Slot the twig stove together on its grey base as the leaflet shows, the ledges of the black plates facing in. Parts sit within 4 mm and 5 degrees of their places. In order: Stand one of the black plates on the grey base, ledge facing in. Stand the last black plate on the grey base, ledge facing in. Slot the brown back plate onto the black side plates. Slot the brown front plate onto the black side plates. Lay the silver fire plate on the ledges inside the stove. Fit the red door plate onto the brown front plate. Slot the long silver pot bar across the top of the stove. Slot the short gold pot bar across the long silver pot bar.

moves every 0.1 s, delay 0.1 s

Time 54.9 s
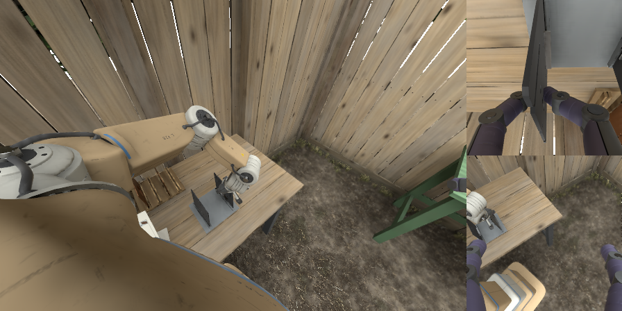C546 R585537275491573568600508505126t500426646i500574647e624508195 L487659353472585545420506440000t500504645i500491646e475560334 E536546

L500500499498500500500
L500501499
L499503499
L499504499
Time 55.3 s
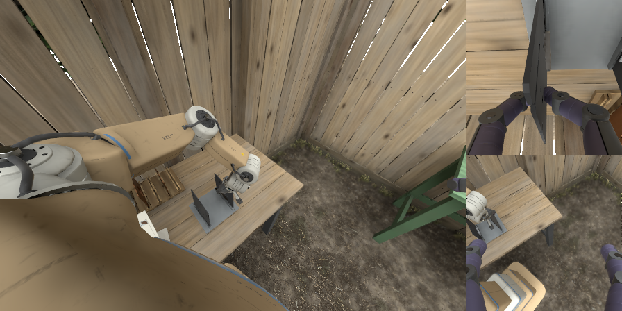C546 R585537275491573568600508505126t500426646i500574647e624508195 L488660353472586543420505440000t500504645i500491646e474560334 E536546

L500504499
L501504500499500501500
L502503501498500502500
L502501501498500503500
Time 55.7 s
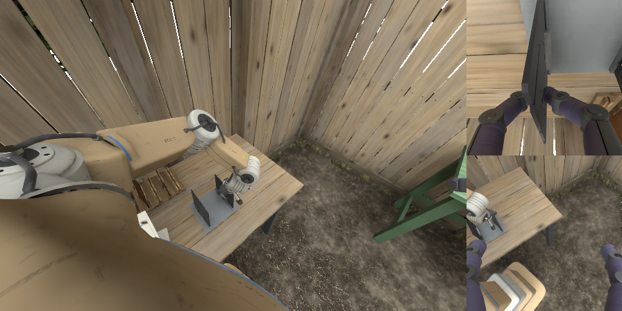C546 R585537275491573568600508505126t500426646i500574647e624508195 L488663353471586542420503439000t500504645i500491646e475562333 E536546

L501499500498500502500
hold
L499498499
hold
hold
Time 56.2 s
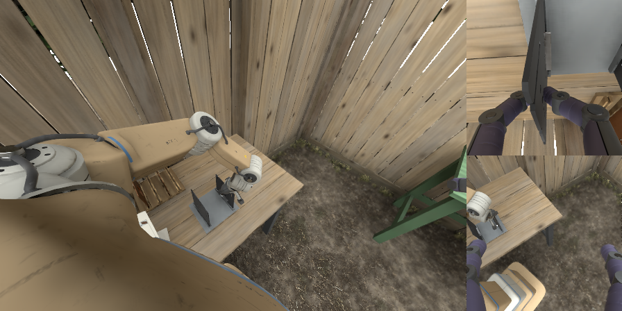C546 R585537275491573568600508505126t500426646i500574647e624508195 L489664353469586540420500440000t500504645i500491646e477563332 E536546

Lt500488494i500520490
L499496500t500499500i500501500
L499494500t500502500i500498500
L499491499t500504499i500496499
L499484499t500513499i500490499
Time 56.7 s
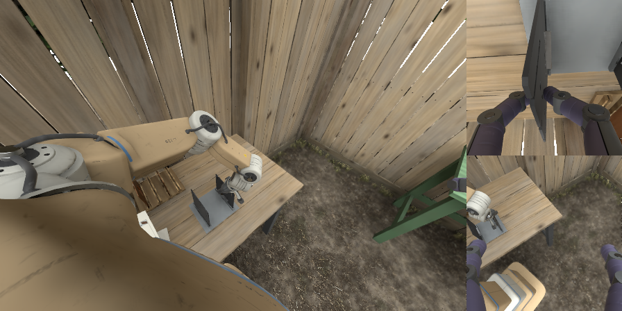C546 R585538275491573568600508505126t500426646i500574647e624508195 L489663354469586541420500440001t500507646i500489646e476562332 E536546

L498476499t500514500i500489500
L497466500t500510501i500494501e498476509
L493459502e499465510
L477464508500500501500e485466514
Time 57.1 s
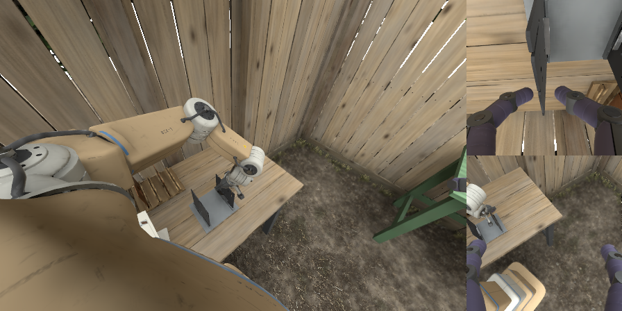C546 R585537275491573568600508505126t500426646i500574647e624508195 L489653354470586541420500440024t500520645i500480646e475555336 E536546

L461475513
L452488517
L448495519
L448499518501499500500
